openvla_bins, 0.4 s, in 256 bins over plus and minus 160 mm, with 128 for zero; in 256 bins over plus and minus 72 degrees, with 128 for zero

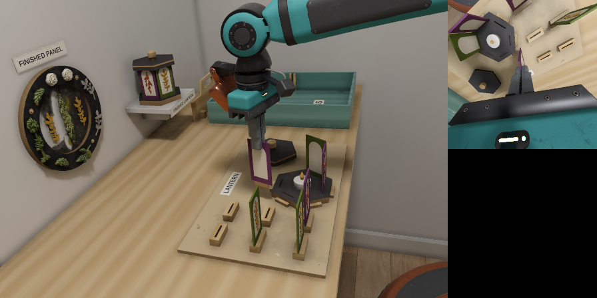R 70 -14 778, 12 88 46, -61 43 -67, 2. Camera 512, -11 -88 -46

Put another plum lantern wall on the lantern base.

159 109 157 121 83 104 0
